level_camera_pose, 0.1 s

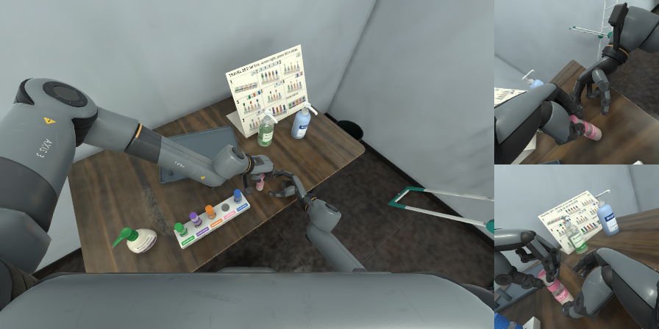R 103 672 348, -89 40 24, 26 -1 97, 62, tips 17 7 123, 27 86 125, 6 86 125, -13 40 67. L 55 628 348, 2 100 7, -87 5 -50, 11, tips 17 -34 123, 24 -56 124, 6 -66 124, -14 -43 56. Base. Head 0 57. Camera 727, 0 84 55, 100 0 0
R526668337411540524526499597062t500500500i500500500m500500500r500500500 L514657337502600507413505450011t500500500i500500500m500500500r500500500 B500500500 E500500

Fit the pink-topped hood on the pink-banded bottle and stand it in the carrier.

R526668337411540524525499597062 L514660337501600507413505450000t501481493i500503499m500515493
